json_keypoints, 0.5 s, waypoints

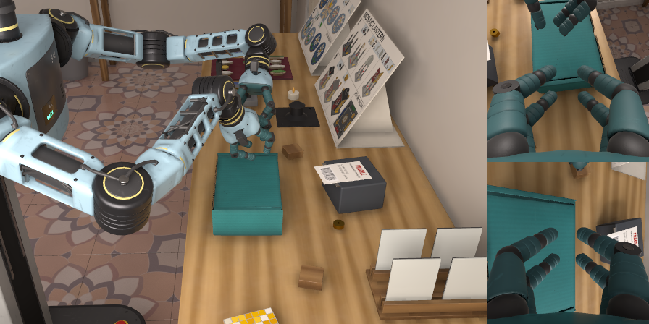R 552 27 142, 41 42 -81, 90 -3 44, 21, tips 18 -19 130, 19 18 130, -19 18 130, -19 -19 130. L 544 141 146, -13 -73 -67, -98 18 0, 23, tips 18 19 131, 19 -21 131, -19 -22 131, -19 21 131. Base. Camera 496 -1034 766, 2 85 -53, 100 -3 -1
{"right": {"points": [502.5, -24.1, 238.8, 533.3, 27.1, 132.7, 569.9, 26.0, 150.6], "thumb": [18.5, -19.0, 130.4], "index": [18.6, 17.9, 130.2], "middle": [-18.6, 18.0, 130.0], "ring": [-18.6, -18.6, 130.2]}, "left": {"points": [560.2, 228.6, 226.4, 522.9, 145.2, 145.7, 565.5, 137.5, 145.5], "thumb": [18.5, 18.6, 131.0], "index": [18.6, -20.9, 131.0], "middle": [-18.6, -21.8, 131.3], "ring": [-18.6, 21.2, 131.1]}, "base": [0.0, 0.0, 0.000]}

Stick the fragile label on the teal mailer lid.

{"right": {"points": [551.7, -22.0, 215.9, 622.7, 4.0, 120.1, 652.8, 5.8, 153.4], "thumb": [18.5, -21.1, 131.5], "index": [18.6, 20.1, 131.4], "middle": [-18.6, 21.0, 130.9], "ring": [-18.6, -20.7, 131.1]}, "left": {"points": [560.4, 228.5, 226.4, 530.3, 143.6, 145.9, 558.4, 138.5, 145.8], "thumb": [18.5, 14.6, 130.8], "index": [18.6, -14.6, 130.0], "middle": [-18.6, -14.6, 130.2], "ring": [-18.6, 14.5, 130.1]}, "base": [-0.1, 0.0, 0.000]}
